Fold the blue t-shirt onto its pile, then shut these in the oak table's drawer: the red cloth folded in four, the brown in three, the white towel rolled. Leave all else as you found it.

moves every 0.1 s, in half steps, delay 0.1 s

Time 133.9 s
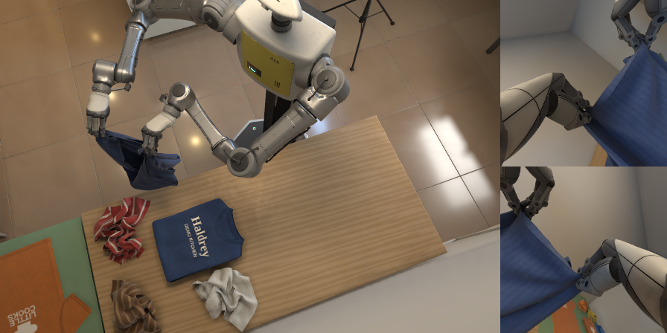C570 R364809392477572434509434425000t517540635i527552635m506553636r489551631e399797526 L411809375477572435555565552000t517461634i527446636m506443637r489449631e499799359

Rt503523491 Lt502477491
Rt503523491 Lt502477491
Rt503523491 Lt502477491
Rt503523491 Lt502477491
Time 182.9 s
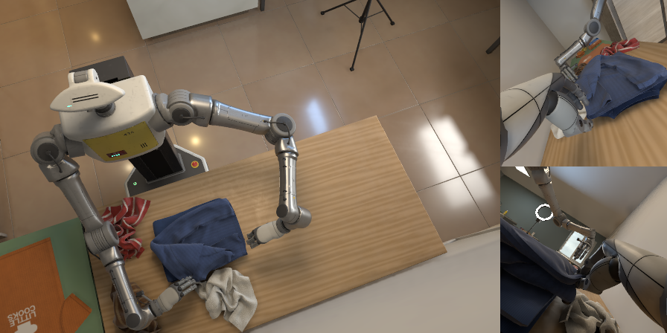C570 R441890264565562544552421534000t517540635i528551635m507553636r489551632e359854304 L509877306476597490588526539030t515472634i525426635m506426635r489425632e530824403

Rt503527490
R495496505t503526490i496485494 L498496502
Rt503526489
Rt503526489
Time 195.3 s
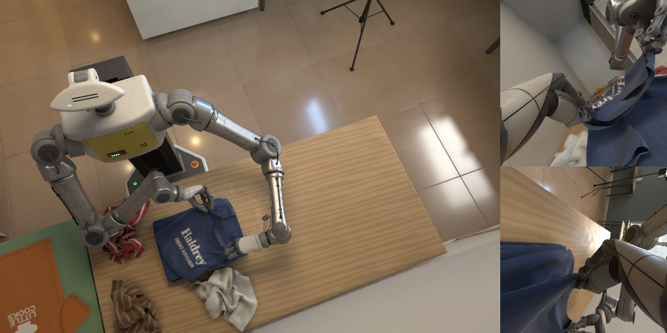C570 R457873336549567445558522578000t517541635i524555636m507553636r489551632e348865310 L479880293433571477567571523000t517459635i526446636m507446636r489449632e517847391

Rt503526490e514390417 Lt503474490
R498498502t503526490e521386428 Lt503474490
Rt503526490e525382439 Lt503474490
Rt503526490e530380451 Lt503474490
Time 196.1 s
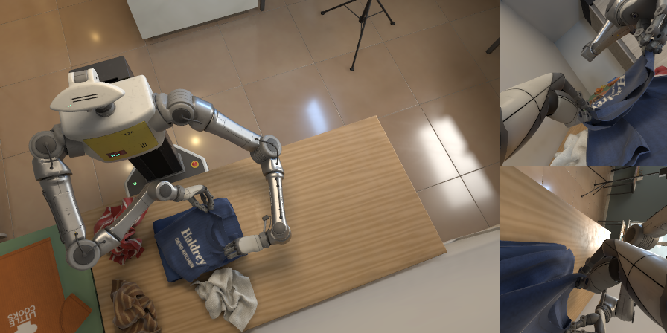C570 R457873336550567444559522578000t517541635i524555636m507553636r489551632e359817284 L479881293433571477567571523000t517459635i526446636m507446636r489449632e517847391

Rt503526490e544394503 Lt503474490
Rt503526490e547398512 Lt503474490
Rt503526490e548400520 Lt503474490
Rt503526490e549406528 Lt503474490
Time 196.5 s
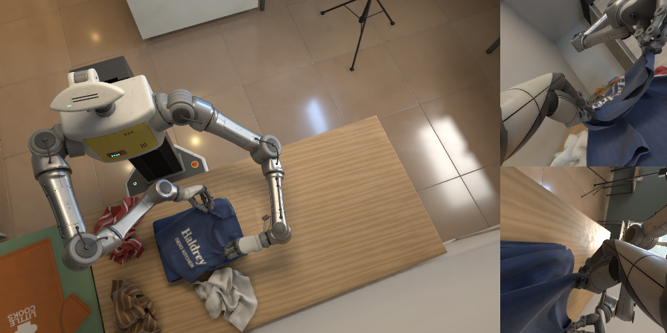C570 R457873336550567444559522578000t517541635i524555636m507553636r489551632e368794284 L479880293433571477567571523000t517459635i526446636m507446636r489449632e517847391

Rt503526490e548412534 Lt503474490
Rt503526490e548422540 Lt503474490
Rt503526490e547426544 Lt503474490
Rt503526490e546430550 Lt503474490
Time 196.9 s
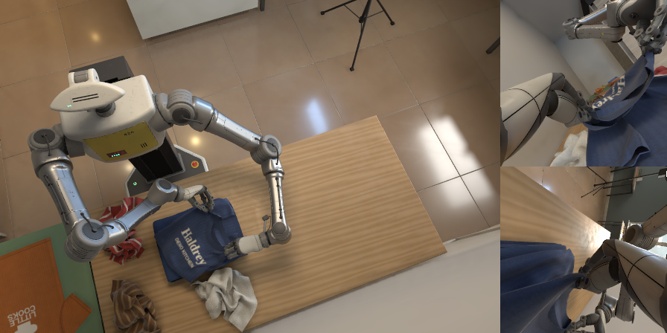C570 R457873336550567445558521578000t517541635i524555636m507553636r489551632e379775292 L479881293433571477567571523000t517459635i526446636m507446636r489449632e517847391

Rt503526490e548436556 Lt503474490
R496498502t503526490e544444556 L496494502t503474490
R494492503502500500500t503526490e517468526 L490482499500500498500t503474490
R491486505506500501500t503526490e489490495 L482470496503500494500t503474490
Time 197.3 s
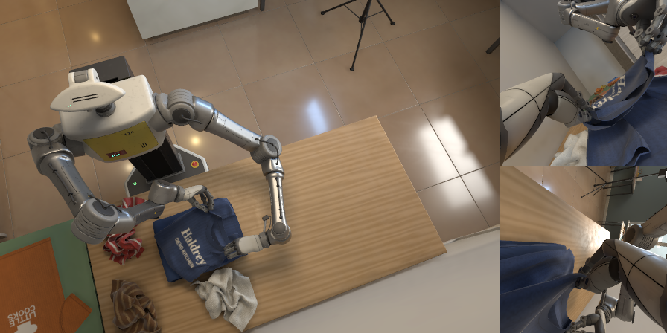C570 R457873336550567445558521578000t517541635i524555636m507553636r489551632e389761304 L479880293433571477567571523000t517459635i526446636m507446636r489449632e517846391

R487482505506500501500t503526490e478498483 L477464493503500492500t503474490
R487482505506500499500t503526490e480498483 L477462491501500492500t503474490
R489482507506500499500t503526490e482498486 L481460494501500492500t503474490
R491482507506500499500t503526490 L480462496503500492500t503474490
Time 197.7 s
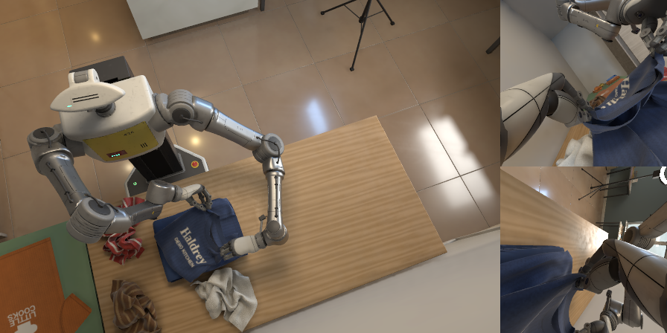C570 R455870337550569448558518579000t517541635i524555636m507553636r489551632e386759302 L475874291437574478570567524000t517459635i526446636m507446636r489449632e520843391

R487474505508500499500t503526490 L480462496503500492500t503474490
R482466500510500499500t503526490 L478458495501500494500t503474490
R480462496510500497500t503526490 L476456495501500494500t503474490
R482460496510500497500t503526490 L477458493503498492500t503474490
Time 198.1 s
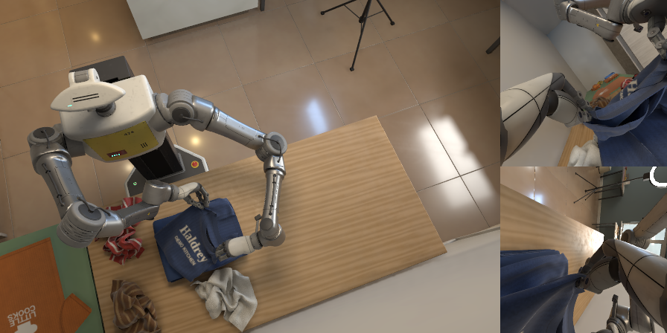C570 R452864338550572453558512580000t517541635i524555636m507553636r489551632e377756297 L471864290441579480574562525000t517459635i526446636m507446636r489449632e522837389

R485460494512500497500t503526490 L479456493503500492500t503474490
R484462496512500499500t503526490 L478458495503500494500t503474490e510468483
R482462496510500499500t503526490 L478458495501500492500t503474490e510466483
R482462496510500497500t503526490 L478456495501500492500t503474490
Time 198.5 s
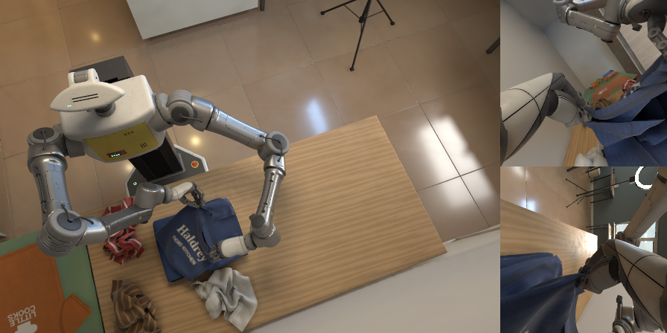C570 R450857337551575458559505581000t517541635i524555636m507553636r489551632e369754292 L467857288446582482577558527000t517459635i526446636m507446636r489449632e524831387

R478462495512500497500t503526490 L476458495503500494500t503474490
R475462493512500497500t503526490e442498479 L473460493503500494500t503474490
R473462493510500497500t503526490e442496483 L473462493501500492500t503474490
R475462493510500499500t503526490e438504481 L473460493501500492500t503474490
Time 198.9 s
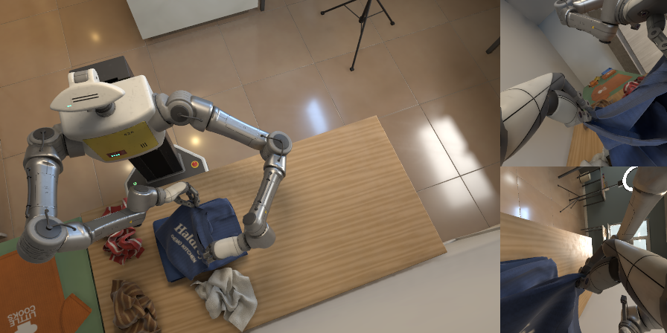C570 R445848336553578465559497581000t517541635i524555636m507553636r489551632e357752288 L463848287450585483580553528000t517459635i526446636m507446636r489449632e526825384

R475462493510500499500t503526490e434508480 L473460493503500494500t503474490
R475462493510500497500t503527490e436510482 L473460493503500494500t503474490
R475464493510500497500t503527490 L473462493501500492500t503474490
R473464493510500499500t503526489 L472460495501500492500t503474490
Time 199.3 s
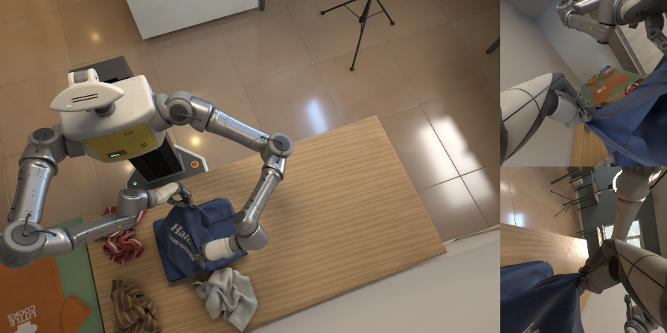C570 R440840334554579471559490580000t517541635i524555636m507553636r489551632e343752285 L457840285455588485583548528000t517459635i526446636m507446636r489449632e526819380

R473462493512500499500t503526489 L474462495501500494500t503474490
R475462493512500497500t503526489 L472462495501500494500t503474490
R473464491508500497500t503526489 L469462492503500494500t503474490
R469464490506500499500t503526490 L467462490503500494500t503474490
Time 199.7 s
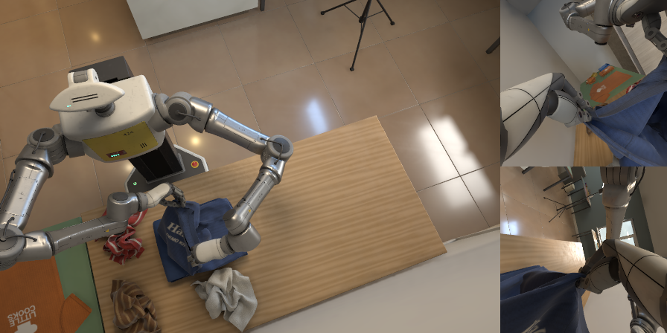C570 R434831332555581479558481579000t517541635i524555636m507553636r489551632e326754283 L451831283460591486586542529000t517459635i526446636m507446636r489449632e525812373

R467464492508500499500t503527490 L467464492501500494500t503474490
R469466490508500499500t503527490 L467464492501500494500t503474490
R469466490508500499500t503527489 L467462492501500494500t503474490
R469466490508500499500t503526489 L467464492501498494500t503474490
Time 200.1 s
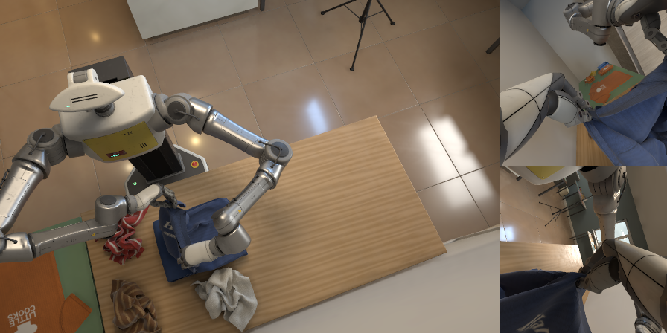C570 R429825330555581482558477578000t517541636i524555636m507553636r489551632e316755283 L446825281464592488587539529000t517459635i526446636m507446636r489449632e524808368

R469464492506500499500t503526489 L467464492503498494500t503474490e486468466
R469464492506500499500t503526489 L467464492503500494500t503474490
R469466490508500499500t503526489 L467464492501500494500t503474490
R469466490508500499500t503527490 L469464492501500494500t503474490
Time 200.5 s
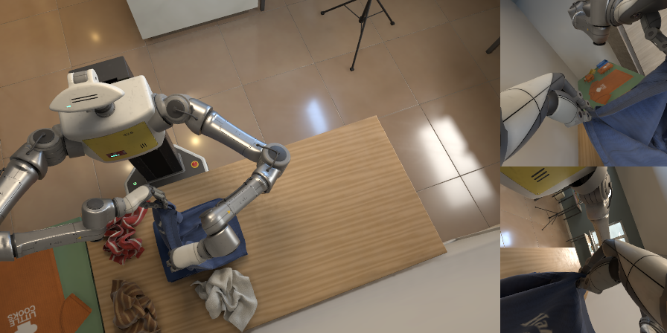C570 R422817328556582487558473577000t517541635i524555636m507553636r489551632e304756286 L439817279468594489589534531000t517459635i526446636m507446636r489449632e521802362

R469468492t503527490 L469468492501500494500t503474490
R469472492502500498500t503527490 L469470492501500494500t503474490
R471474492502500498500t503526489 L469470492500500496500t503474490
R471474492t503526489 L469472492500500496500t503474490
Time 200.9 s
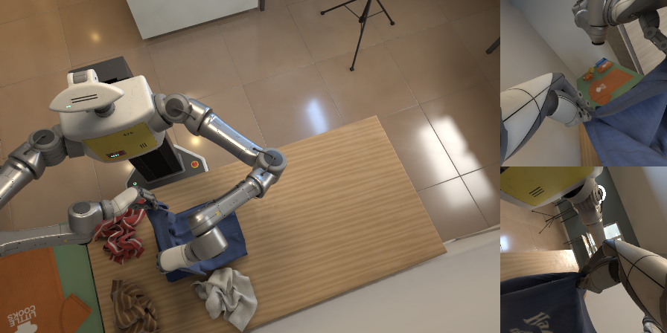C570 R415811325557582490558469576000t517541636i524555636m507553636r489551632e293757289 L432810276472596490591529531000t517459635i526446636m507446636r489449632e517796355

R471474492502500500500t503526489 L469474492500500496500t503474490
R471474492504500500500t503527489 L469474492500500496500t503474490
R471474492t503527490 L469472492500500496500t503474490
R471474492502500500500t503527490 L469472492500500496500t503474490
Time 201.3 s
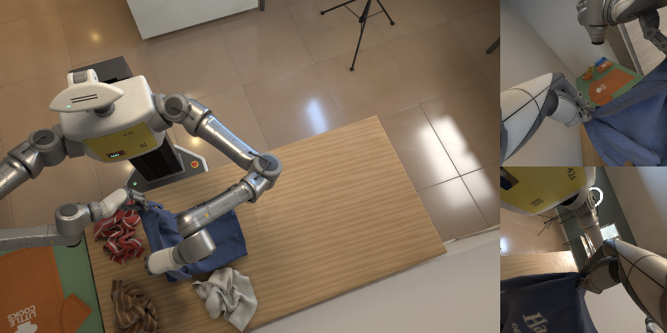C570 R409805323557582492558467575000t517541635i524555636m507553636r489551632e284757293 L426805274475597491591526531000t517459635i526446636m507446636r489449632e513792349

R469472492t503527489 L469470492500500496500t503474490
R469470492t503526489 L469470492500500496500t503474490e471468470
R469470492t503526489 L467470492500500496500t503474490
R471474492t503526489 L470472494500498496500t503474490
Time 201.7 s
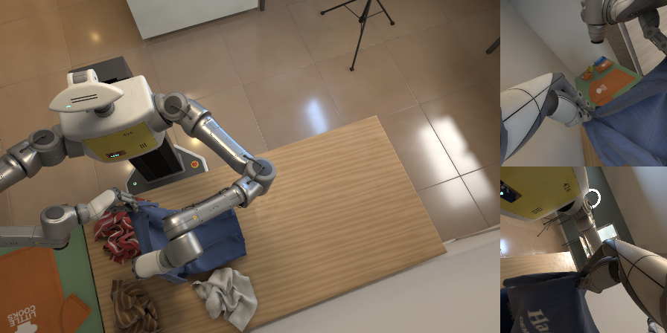C570 R402799321557582492558467575000t517541635i524555636m507553636r489551632e276756299 L419799272478597492592523531000t517459635i526446636m507446636r489449632e507786343

R482482498t503527489 L480482498t503474490
R496492502t503527490 Lt503474490
Rt503527490 Lt503474490
Rt503527490 Lt503474490
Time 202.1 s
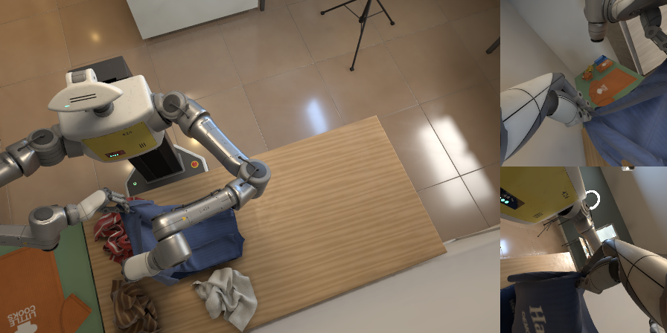C570 R397795319557582492558467575000t517541635i524555636m507553636r489551632e271756303 L414795270480598493592521532000t517459635i526446636m507446636r489449632e504782340

Rt503526489 Lt503474490
Rt503526489 Lt503474490
Rt503526489 L499498506t503474490
R501498506t503526489 L501498506t503474490
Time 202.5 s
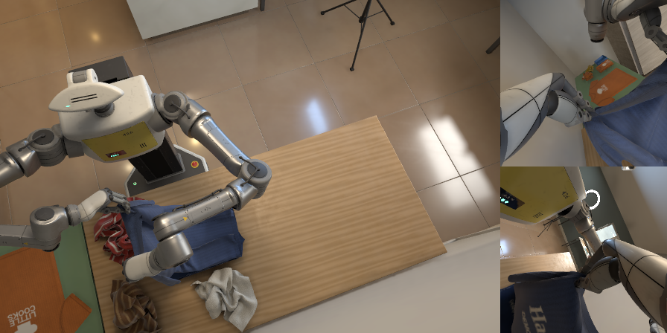C570 R398796319557582492558467575000t517541635i524555636m507553636r489551632e271756302 L415795270480598493592521532000t517459635i526446636m507446636r489449632e504782340

Rt503527489 L503498504t503474490
Rt503527490 Lt503474490
Rt503527490 Lt503474490
Rt503527490 Lt503474490
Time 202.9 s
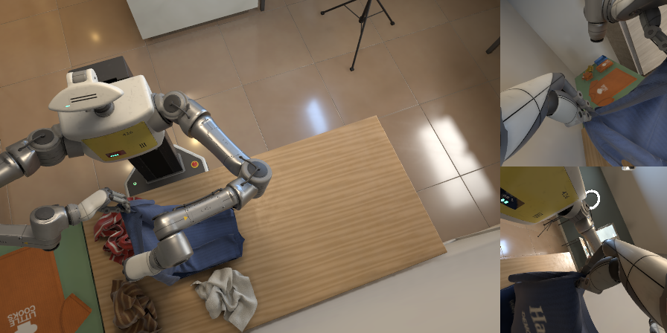C570 R398796320557582492558467575000t517541635i524555636m507553636r489551632e271756302 L415795271480598493592521532000t517459635i526446636m507446636r489449632e504782340

Rt503526489 Lt503474490
Rt503526489 Lt503474490
Rt503526489 Lt503474490
Rt503526489 Lt503474490
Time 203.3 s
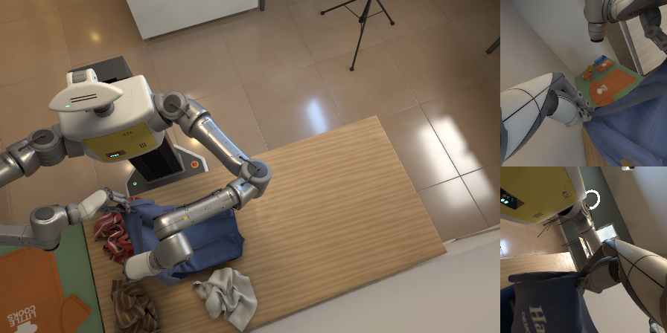C570 R398796319557582492558467575000t517541635i524555636m507553636r489551632e271756302 L415795271480598493592521532000t517459635i526446636m507446636r489449632e504782340

Rt503527490 Lt503474490
Rt503527490 Lt503474490
Rt503527490 Lt503474490
Rt503526489 Lt503474490
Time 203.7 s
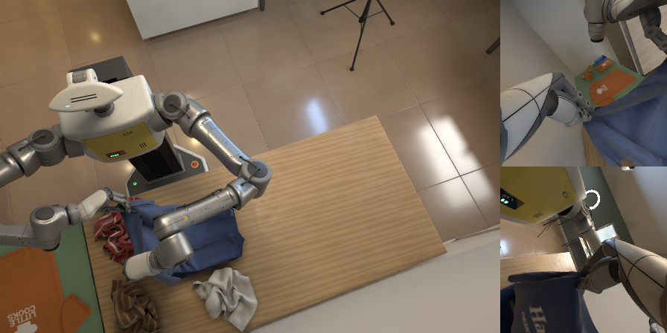C570 R398796319557582492558467575000t517541636i524555636m507553636r489551632e271756302 L415795271480598493592521532000t517459635i526446636m507446636r489449632e504782340

Rt503526489 Lt503474490
Rt503526489 Lt503474490
R500498502t503526489 L502498502t503474490
R502498498t503527490 L502498498t503474490 B498500500
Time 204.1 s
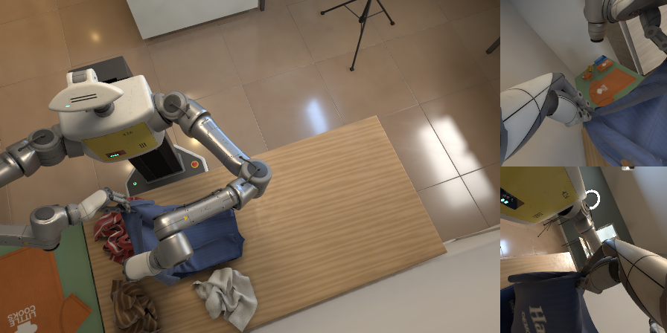C570 R398796319557582492558467575000t517541635i524555636m507553636r489551632e271756302 L415795271480598493592521532000t517459635i526446636m507446636r489449632e504782340

R505498493t503527490 L503498492t503474490 B495500500
R505498489t503527490 L505498489t503474490 B492500500
R506498487t503526489 L506498487t503474490 B490500500
R508498483t503526489 L506498483t503474490 B488500500
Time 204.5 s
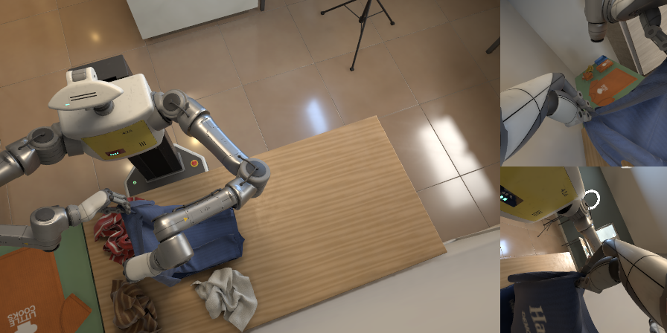C570 R398796319557582493558467574000t517541636i524555636m507553636r489551632e271756304 L415795270480598493592521532000t517459635i526446636m507446636r489449632e503782341

R509498477t503526489 L509498479t503474490 B486500500
R509498475t503526489 L511498475t503474490 B486500500
R509498477t503527490 L511498475t503474490 B486500500
R511498477t503527490 L509498477t503474490 B486500500
